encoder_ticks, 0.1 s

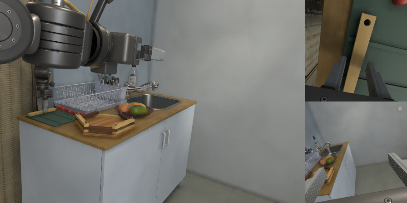R joints 98 70 -107 111 5 18 -93, 588 -252 1287, 52 85 -9, 85 -52 0, 110. L joints 82 109 -128 108 -45 -11 -41, 134 628 886, 0 0 -100, 82 -57 0, 36. Torso joints 858. Base. Camera 568 -764 1311, 13 96 -24, 99 -11 9
3161,2841,825,3310,2105,2248,996,110,2979,3285,587,3282,1538,1926,1586,36,858,0,0,2048

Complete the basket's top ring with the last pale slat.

3161,2842,825,3311,2105,2248,995,110,2981,3274,559,3274,1567,1924,1584,36,858,0,0,2048
